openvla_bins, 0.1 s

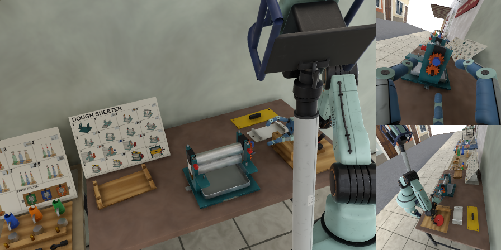R 366 42 1296, -95 28 -15, -25 -37 90, 97, tips 0 -54 146, 40 23 147, -59 34 147. Base. Camera 978, -10 -82 -57

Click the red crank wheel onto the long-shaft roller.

131 126 130 130 128 122 185 128 122 128 136 132 128 128 128 128 128 128 128
